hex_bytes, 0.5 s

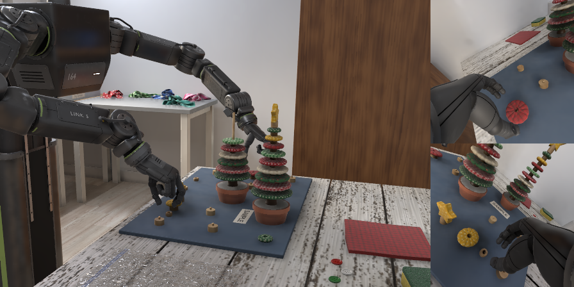R -107 355 984, 5 99 11, 99 -4 -13, 24, tips 13 21 105, 20 58 105, 5 58 105, -8 34 55, -18 33 50. L 127 348 1325, -16 94 -30, -89 0 46, 58, tips 13 -4 105, 20 -75 105, 6 -74 106, -8 -34 55, -18 -33 50. Base. Camera 409, 0 22 98, 100 -1 0

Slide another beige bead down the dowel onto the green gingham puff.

8817F8901800800800B1B80080080080080080080080080080080080080080080080080080080080080049D800800800800800800800800800800800800800800800800800800
